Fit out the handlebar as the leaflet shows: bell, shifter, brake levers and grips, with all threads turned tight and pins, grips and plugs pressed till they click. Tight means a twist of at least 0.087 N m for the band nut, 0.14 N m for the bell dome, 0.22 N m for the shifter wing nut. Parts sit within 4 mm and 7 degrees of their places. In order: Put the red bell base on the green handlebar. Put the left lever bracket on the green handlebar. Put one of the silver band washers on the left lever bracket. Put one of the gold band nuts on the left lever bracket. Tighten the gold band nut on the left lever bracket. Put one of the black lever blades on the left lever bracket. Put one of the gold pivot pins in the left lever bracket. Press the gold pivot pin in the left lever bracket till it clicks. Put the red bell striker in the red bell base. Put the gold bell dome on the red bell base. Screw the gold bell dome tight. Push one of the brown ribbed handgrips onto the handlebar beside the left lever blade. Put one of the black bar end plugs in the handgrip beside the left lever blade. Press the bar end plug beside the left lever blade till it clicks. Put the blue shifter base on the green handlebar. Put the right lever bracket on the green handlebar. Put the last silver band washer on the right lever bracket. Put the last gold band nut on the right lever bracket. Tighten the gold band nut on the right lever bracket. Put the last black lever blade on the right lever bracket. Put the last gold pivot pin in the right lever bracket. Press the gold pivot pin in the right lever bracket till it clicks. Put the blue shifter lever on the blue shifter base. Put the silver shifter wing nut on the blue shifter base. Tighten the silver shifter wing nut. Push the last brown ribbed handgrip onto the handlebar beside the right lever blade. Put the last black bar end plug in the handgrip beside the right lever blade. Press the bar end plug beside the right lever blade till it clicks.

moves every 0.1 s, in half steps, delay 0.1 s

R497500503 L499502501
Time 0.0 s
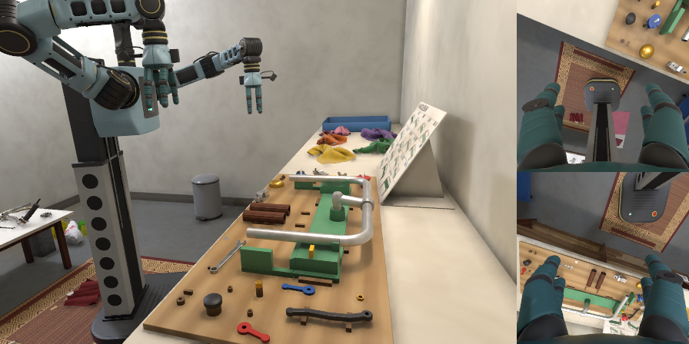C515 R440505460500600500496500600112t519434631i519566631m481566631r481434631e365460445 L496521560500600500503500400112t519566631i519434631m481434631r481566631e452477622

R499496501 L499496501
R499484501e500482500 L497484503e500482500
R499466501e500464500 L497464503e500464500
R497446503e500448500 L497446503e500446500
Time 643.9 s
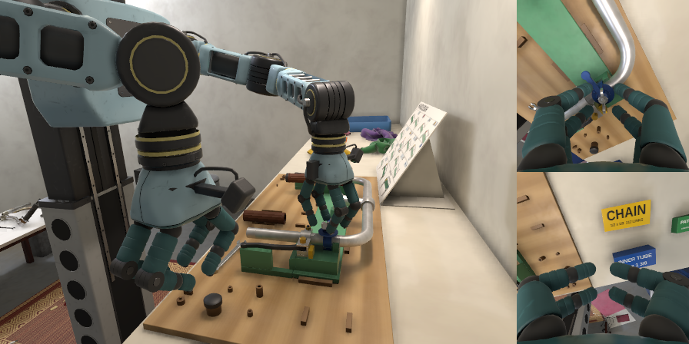C515 R478548325500600500445500417015t519485609i519516609m481515609r481485609e405475314 L529562389500600500558500419028t519522631i519478631m481478631r481522631e506494464

hold
Lt500496500i500505500m500505500r500496500
hold
Li500505500m500505500r500496500
Lt500496500i500505500m500505500r500496500
Li500505500m500505500r500496500
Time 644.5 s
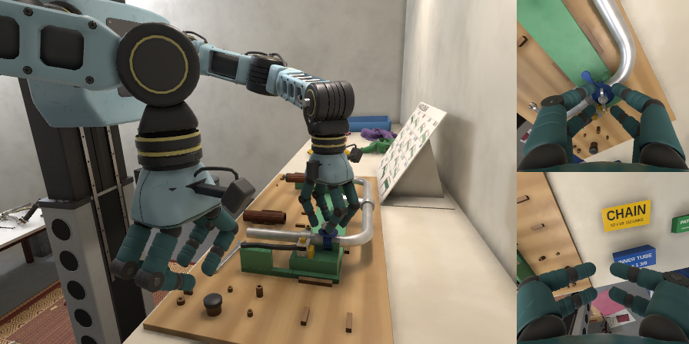C515 R478548325500600500445500417015t519485609i519516609m481515609r481485609e405475314 L529562389500600501558500419020t519519631i519483631m481483631r481518631e506494464

Lt500496500i500505500m500505500r500496500
Lt500496500i500505500m500505500r500496500
Lt500496500i500505500m500505500r500496500
Lt500496500i500505500m500505500r500496500
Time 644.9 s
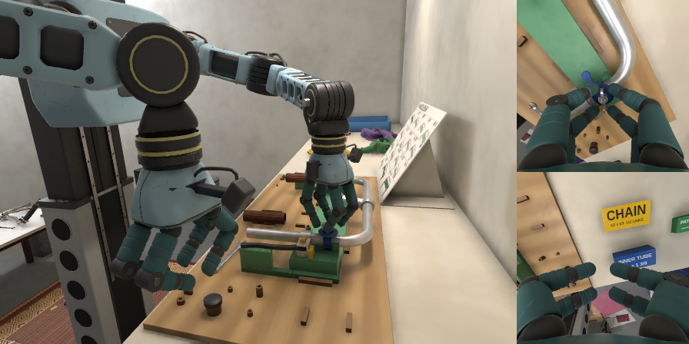C515 R478548325500600500445500417015t519485609i519516609m481515609r481485609e405475314 L529562389500600501558500419010t519514631i519488631m481488631r481514631e506494464

Lt500496501i500506500m500505500r500496501
Lt500496500i500500499m500505500r500501500
L497500503t500496500i500499499r500501500
Lt500495498i500510496m500508497r500490497
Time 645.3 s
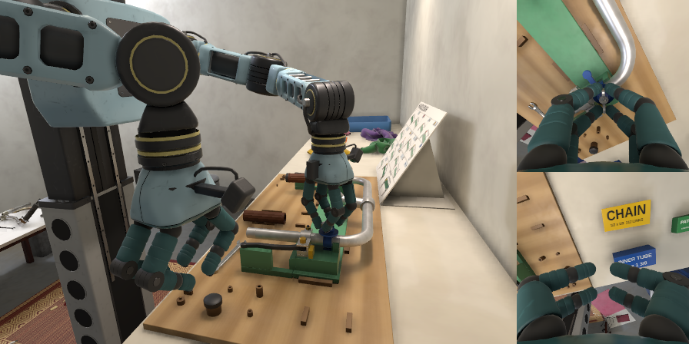C515 R478548325500600500445500417015t519485609i519516609m481515609r481485609e405475314 L529562390500600501558500419002t519509631i519491632m481493631r481512632e506494464

Lt500485492i500529484m500524485r500472485
Lt500475483i500541469m500536470r500460470
L497500506t500472480i500542464m500540464r500458465
L497500506499504501500t500473481m500539465
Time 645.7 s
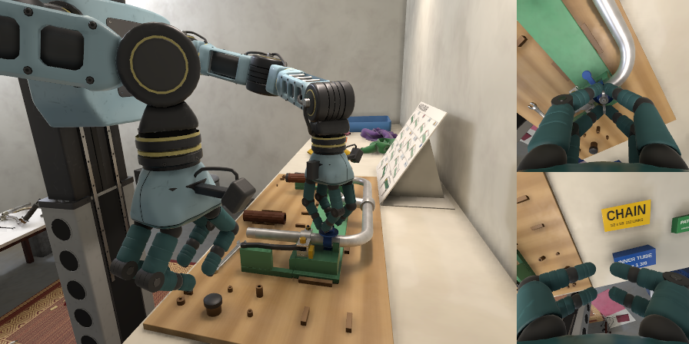C515 R478548325500600500445500417015t519485609i519516609m481515609r481485609e405475314 L529562389500600501558500419000t519507630i519494631m481496631r481509631e506494463

L497498506499520501500r500459466
L497498506499544499500t499476484i500539468m500537468r500461469
L498498504499578499500t499481489i500533477m500531477r500467478
L498498504499606499500t499482490i500532478m500530478r500468479
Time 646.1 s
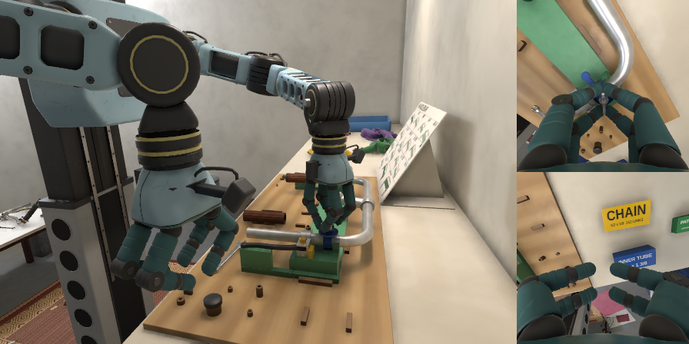C515 R478548325500600500445500417015t519485609i519516609m481515609r481485609e405475314 L529562389500600500551500414000t519506630i519494631m481496631r481509631e506494464

L498498504499624501500t499480488i500534476m500532476r500466477
L497500503499632501500t500477485i500537471m500535471r500463472
L497500503499636501500t500475483i500540467m500538467r500460468
L496498504499638499500t500474482i500541465m500539465r500459466
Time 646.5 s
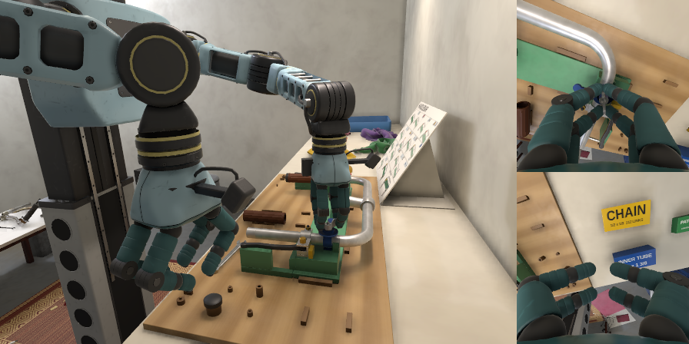C515 R478548325500600500445500417015t519485609i519516609m481515609r481485609e405475314 L529562389500600500492500400000t519507630i519494631m481496631r481509631e506493463

L496498504499638499500
L496498504499638499500
L497498506499638501500
L497498506499634501500
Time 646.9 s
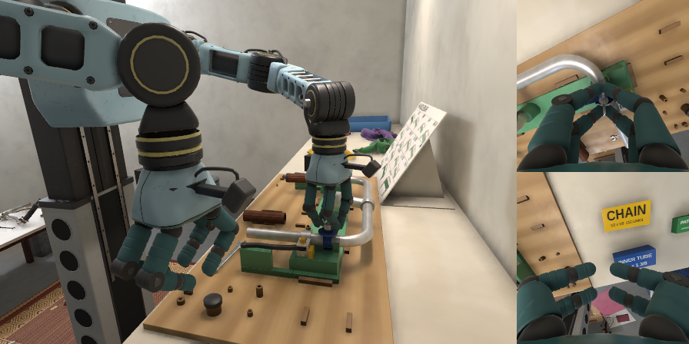C515 R478548325500600500445500417015t519485609i519516609m481515609r481485609e405475314 L529562389500600500426500433000t519506629i519494631m481496630r481509631e506492463

L497498506499616501500
L497498506497592500500t499479487i500536472m500534472r500464473
L497498506499560499500t499481489i500534476m500531476r500466476
Lt499479487i500537472m500534472r500463472
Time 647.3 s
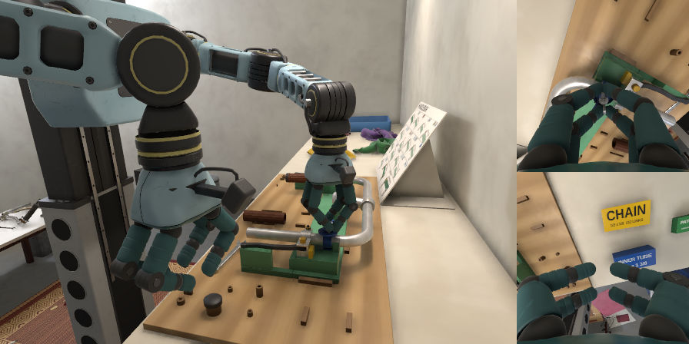C515 R478548325500600500445500417015t519485609i519516609m481515609r481485609e405475314 L529562389500600500400500492000t519506629i519493631m481496630r481509631e507491463

L497498506500514500500t499476484i500540466m500537467r500459467
Lt500475483i500542464m500538465r500458465
hold
hold
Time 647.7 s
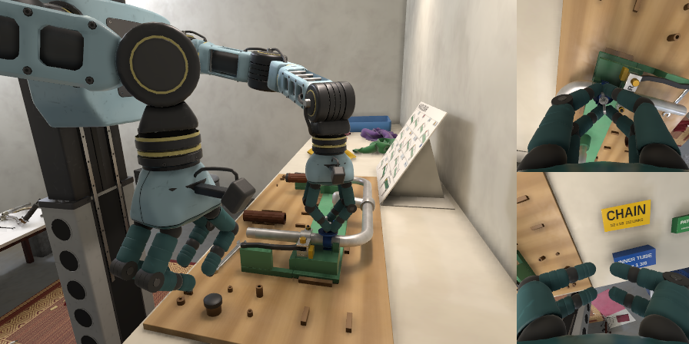C515 R478548325500600500445500417015t519485609i519516609m481515609r481485609e405475314 L529562389500600500400500506000t519506629i519493631m481496630r481509631e507491463

L497498506500518500500i500541465
L497498506500534500500
L497498506500546500500
L497498506500548500500
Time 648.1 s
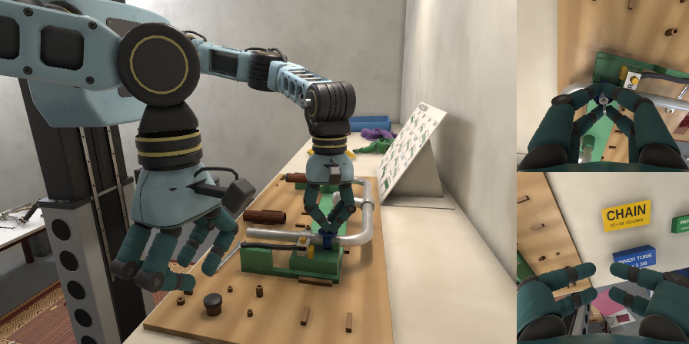C515 R478548325500600500445500417015t519485609i519516609m481515609r481485609e405475314 L529562389500600500401500515000t519506629i519493631m481496630r481510631e506491463

L495498507499536499500
hold
hold
hold
